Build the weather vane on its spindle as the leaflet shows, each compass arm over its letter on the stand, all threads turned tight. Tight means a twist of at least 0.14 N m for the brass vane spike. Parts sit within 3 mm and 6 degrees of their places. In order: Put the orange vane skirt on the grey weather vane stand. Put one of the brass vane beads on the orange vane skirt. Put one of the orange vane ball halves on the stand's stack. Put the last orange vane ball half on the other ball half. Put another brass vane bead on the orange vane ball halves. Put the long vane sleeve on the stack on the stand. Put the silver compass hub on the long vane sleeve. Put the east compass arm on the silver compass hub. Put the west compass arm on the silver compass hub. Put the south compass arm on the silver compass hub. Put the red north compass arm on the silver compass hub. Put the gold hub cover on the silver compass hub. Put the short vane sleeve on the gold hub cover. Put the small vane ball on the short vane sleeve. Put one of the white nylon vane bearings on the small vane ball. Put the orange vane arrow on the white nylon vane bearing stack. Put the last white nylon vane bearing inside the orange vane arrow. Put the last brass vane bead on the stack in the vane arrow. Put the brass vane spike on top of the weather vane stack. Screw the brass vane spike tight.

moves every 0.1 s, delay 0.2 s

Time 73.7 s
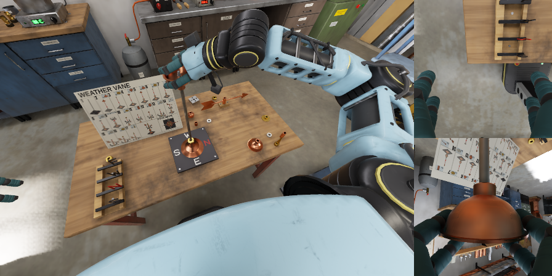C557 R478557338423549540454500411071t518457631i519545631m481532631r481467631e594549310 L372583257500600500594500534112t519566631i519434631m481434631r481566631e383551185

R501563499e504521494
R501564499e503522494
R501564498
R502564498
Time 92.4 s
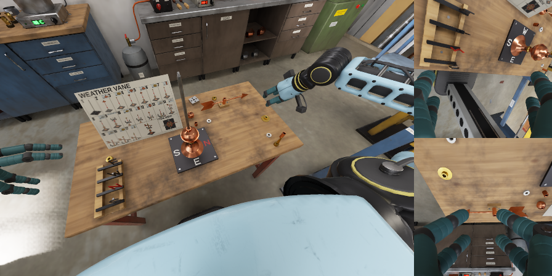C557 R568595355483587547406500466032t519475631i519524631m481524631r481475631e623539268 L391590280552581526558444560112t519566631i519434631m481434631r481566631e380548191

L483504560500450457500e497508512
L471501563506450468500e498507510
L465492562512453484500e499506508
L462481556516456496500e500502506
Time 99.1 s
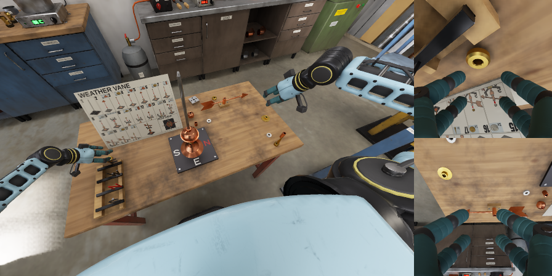C557 R568594355483587547406500466032t519475631i519524631m481524631r481475631e623540267 L375653322518583554405501531042t519529631i519471631m481471631r481529631e383574226

L501511500t500496500i500505500m500505500r500495500
Lt500501501i500498501m500498501r500501501
Li500499500m500499500
Lt500495500i500505500m500505500r500495500
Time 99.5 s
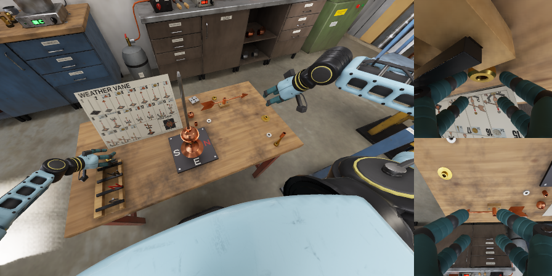C557 R568594355483587547406500466032t519475631i519524631m481524631r481475631e623540267 L376659322521575563405500531038t519527631i519473631m481473631r481527631e386580224

Lt500488500i500512500m500512500r500488500
hold
Lt500499499i500502499m500502499r500498499
Lt500497498i500507497m500502498r500497498
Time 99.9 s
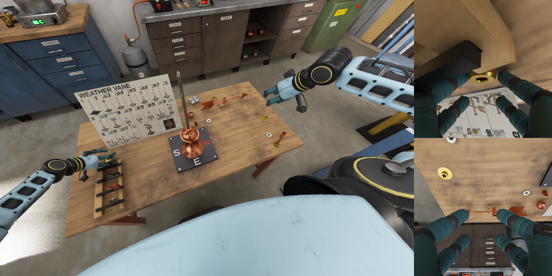C557 R568594355483587547406500466032t519475631i519524631m481524631r481475631e623540268 L376659322520574564405500530031t518523631i519476631m481477631r481523631e386580224

Lt500496497i500509496m500502497r500497497
Lt500492498i500512497m500507498r500493498
hold
Lt500496499i500506499m500501500r500499500
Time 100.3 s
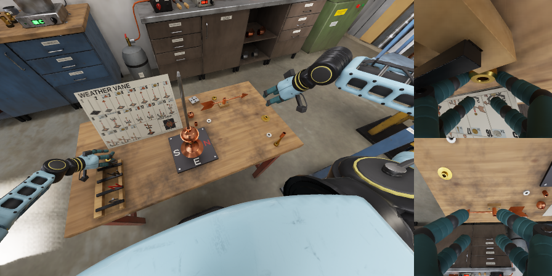C557 R568594355483587547406500466032t519475631i519524631m481524631r481475631e623540268 L376659322520575563405500530029t518522631i519477631m481483630r481517630e386580224

Lt500499500i500502500m500497501r500503501
Lt500499500i500502500m500498501r500502501
hold
hold
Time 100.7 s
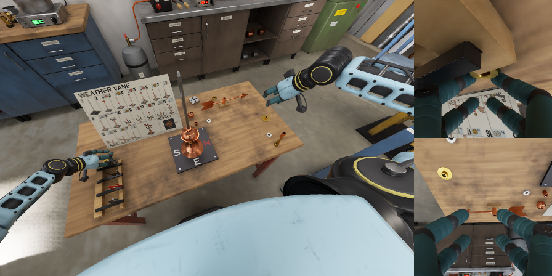C557 R568594355483587547406500466032t519475631i519524631m481524631r481475631e623540267 L376660322520575563405500530016t518517630i519484630m481486629r481514629e386580224

Lt500499500m500501500r500499500
L501500499501499500500t500499500
hold
Lt500499500i500501500m500501500r500499500
hold
Li500501500
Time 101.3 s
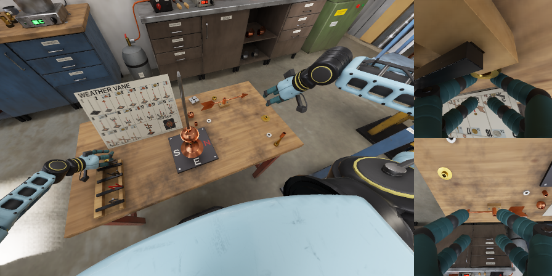C557 R568594355483587547406500466032t519475631i519524631m481524631r481475631e623540267 L376659322520574564404500530014t518516630i519486630m481486629r481514629e386580224

Lt500499500m500501500r500499500
hold
Li500501500
Lt500498500r500499500
Li500502500m500501500
Lr500499500
Lt500498500i500503500m500502500r500498500
Lt500498500i500504499m500503500r500497500
Lt500497499m500504499r500496499
Lt500496499i500505498m500504499r500496499
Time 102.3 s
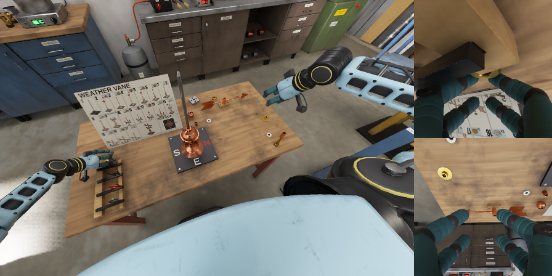C557 R568594355483587547406500466032t519475631i519524631m481524631r481475631e623540268 L376659322520574564404500530010t518513630i519487630m481488629r481511629e386580224

Li500505499m500504499r500496499
Li500504499
Li500502500m500501500r500499500
L500498499i500500501
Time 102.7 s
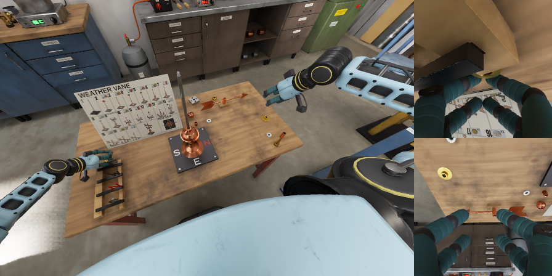C557 R568594355483587547406500466032t519475631i519524631m481524631r481475631e623540267 L376660322520574564404500530003t518510629i519491629m481492628r481507629e386580224

L500490499t501500500i500499500
L499480499t500501500i500498500m500499500r500501500e492486496
L496469499499499500500t500504500i500496500m500497500r500503500
L493459500499497500500t500515501i500485501m500484501r500517501
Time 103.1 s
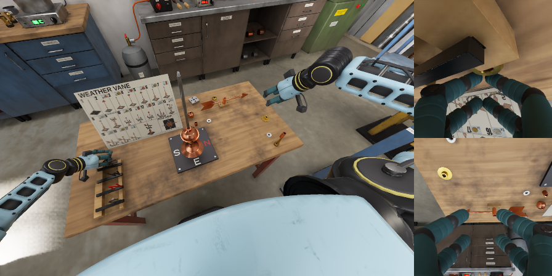C557 R568594355483587547406500466032t519475631i519524631m481524631r481475631e623540267 L376658322520574564404500530002t519510629i519491629m481492629r481507629e386579223

L489449500498494500500t500517502i500482502m500481502r500520502
L487441500498493500500t500514501i500484501m500483502r500518502
L485436500498492500500t500508501i500490501m500489501r500511501
L485434500498492501500
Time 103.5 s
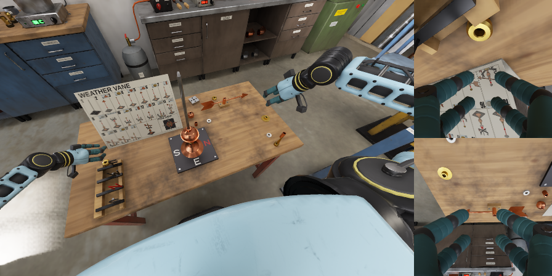C557 R568594355483587547406500466032t519475631i519524631m481524631r481475631e623540267 L373643322516575564403500525030t519524631i519478631m481479630r481521630e381571220

L485434500497492500500i500497500
L485434498497492500500
L486434495497490500500
L488436488496489500500r500501500
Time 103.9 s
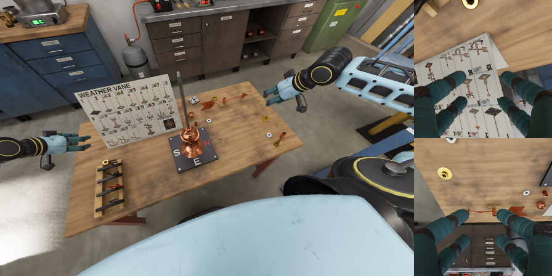C557 R568594355483587547406500466032t519475631i519524631m481524631r481475631e623540268 L367620322509577563401500515042t519529631i519471631m481471631r481529631e378561215

L492440477495486500500
L497447465494484500500
L504462452494482500500
L510477444494481499500
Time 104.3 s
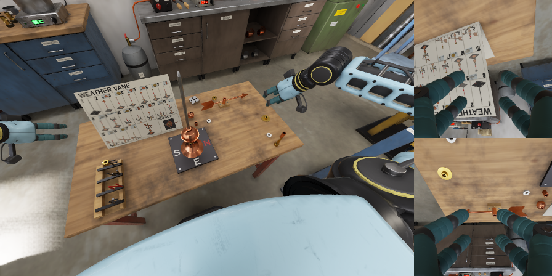C557 R568594355483587547406500466032t519475631i519524631m481524631r481475631e623540267 L363598316500580559400500500043t519529632i519470631m481471631r481529631e377554209

L515493440494482498500
L517504441494484498500e513485454
L516509449495488498500e514489461
L513510460496491498500
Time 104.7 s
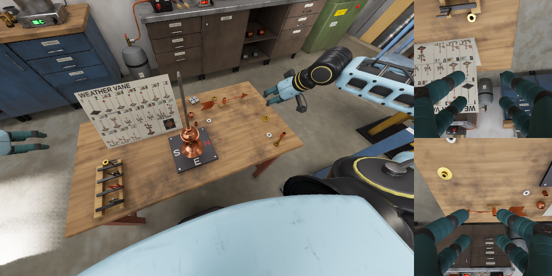C557 R568594355483587547406500466032t519475631i519524631m481524631r481475631e623540268 L367591297487584553403500477043t519529632i519470631m481471631r481529631e379546194

L509507476
L504504489498498499500
hold
L500500499
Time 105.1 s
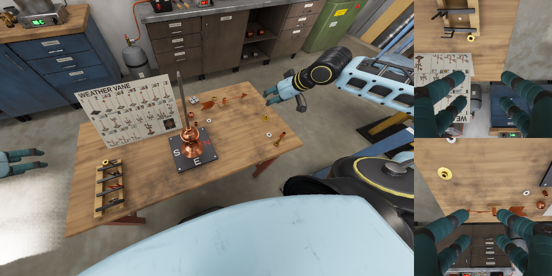C557 R568594355483587547406500466032t519475631i519524631m481524631r481475631e623540268 L371594284483586548406500467043t519529632i519470631m481471631r481529631e384543182

hold
L501500498
R501503499e500503500 L501503498e500504500
R500510499e500510500 L500510499e500511500
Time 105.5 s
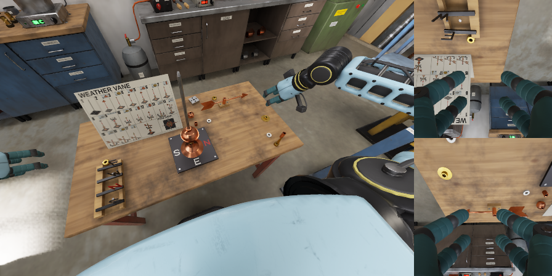C557 R568594355483587547406500466032t519475631i519524631m481524631r481475631e623540268 L371594284483587547406500466043t519529632i519470631m481471631r481529631e384543182

R500519499e500518500 L500519500e500520501
R500526499e500525500 L500526500e500525501
R500531499e500527500 L500531499e500528500
R501531499e500528500 L501531499e500528500
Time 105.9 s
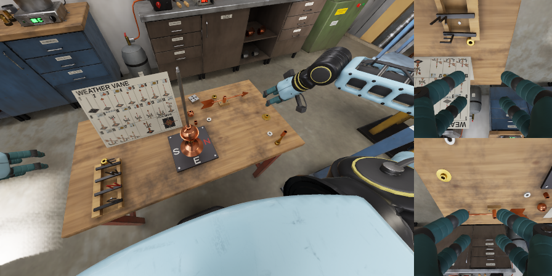C557 R568594355483587547406500466032t519475631i519524631m481524631r481475631e623538268 L371594284483587547406500466043t519529632i519470631m481471631r481529631e384541182

R501529499e500528500 L501530498e500528500
R500527499e500527500 L501527499e500527500
R500527499e500527500 L500526499e500527500
R500527499e500527500 L500526499e500527500
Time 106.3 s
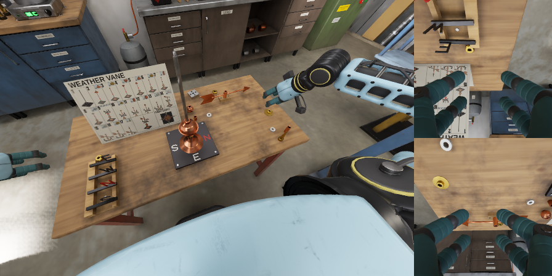C557 R568595355483587547406500466032t519475631i519524631m481524631r481475631e623539268 L371595284483587547406500467043t519529632i519470631m481471631r481529631e384543182

R500527499e500528500 L500528499e500528500
R500525499e500528500 L500526499e500528500
R500520499e500528499 L500520499e500528500
R500512499e500519499 L500512499e499519500
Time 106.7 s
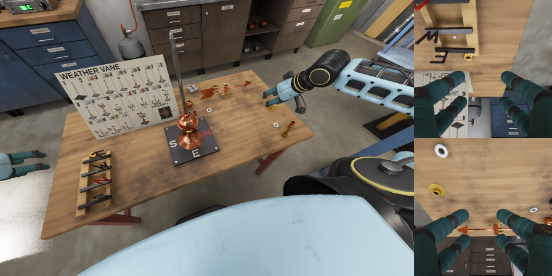C557 R568595355483587547406500466032t519475631i519524631m481524631r481475631e623538268 L371595284483587547406500466043t519529632i519470631m481471631r481529631e384541182

hold
R501501499
L501500499
hold
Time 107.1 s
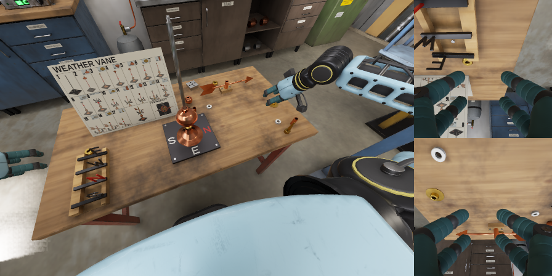C557 R568594355483587547406500466032t519475631i519524631m481524631r481475631e623540268 L371594284483587547406500466043t519529632i519470631m481471631r481529631e384543182

hold
L500500502
L502501514499499500500
L503503529498498500500
L505509543497498499500
